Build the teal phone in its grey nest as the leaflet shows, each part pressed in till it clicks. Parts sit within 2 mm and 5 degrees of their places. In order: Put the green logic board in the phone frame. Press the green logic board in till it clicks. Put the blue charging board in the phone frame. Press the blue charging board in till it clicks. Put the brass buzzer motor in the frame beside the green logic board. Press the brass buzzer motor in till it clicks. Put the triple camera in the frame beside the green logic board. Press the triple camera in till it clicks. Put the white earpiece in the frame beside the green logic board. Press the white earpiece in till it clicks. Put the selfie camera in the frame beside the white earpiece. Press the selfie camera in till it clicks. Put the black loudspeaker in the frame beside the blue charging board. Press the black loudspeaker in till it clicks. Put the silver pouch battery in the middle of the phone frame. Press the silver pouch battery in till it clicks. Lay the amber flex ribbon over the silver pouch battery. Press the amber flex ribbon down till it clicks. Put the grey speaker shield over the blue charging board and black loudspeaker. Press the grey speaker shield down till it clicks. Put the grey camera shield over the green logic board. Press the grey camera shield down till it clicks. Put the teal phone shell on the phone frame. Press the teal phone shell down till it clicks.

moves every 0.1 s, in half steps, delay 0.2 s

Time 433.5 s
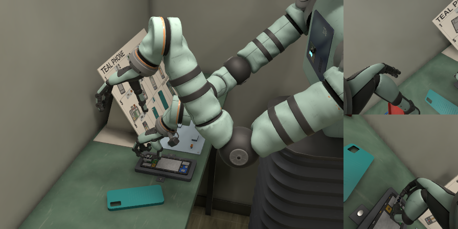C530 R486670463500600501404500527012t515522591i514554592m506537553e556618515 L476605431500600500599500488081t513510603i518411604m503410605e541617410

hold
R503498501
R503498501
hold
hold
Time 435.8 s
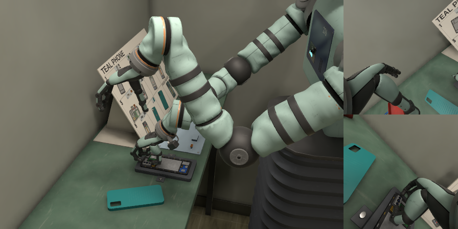C530 R486672463498600496404500526017t514518591i514560592m506537557e557619517 L476605431500600500599500488081t513510603i518411604m503410605e541617410

R512486498498500488500m500500504
R520488495499498479500
R523492494501498477500
R523496494499500479500
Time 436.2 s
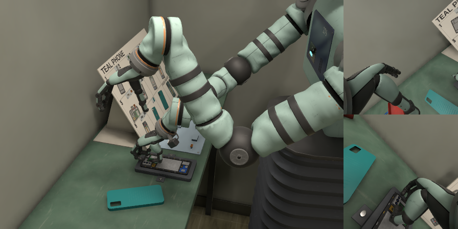C530 R487670463502600495404503526017t514518590i514560591m506537561e557619516 L476605431500600500599500488081t513510603i518411604m503410605e541617410

R516496497500500487500
hold
hold
hold
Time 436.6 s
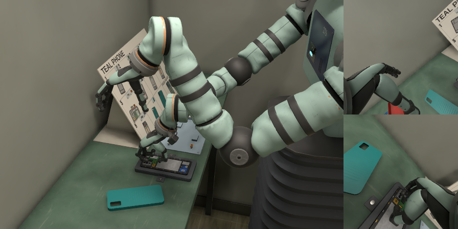C530 R491670462517598496405517525017t514518590i514560591m506537562e557618514 L476605431500600500599500488081t513510603i518411604m503410605e541617410

R502502499
R502512499
R503518501
R503524503
R505530503
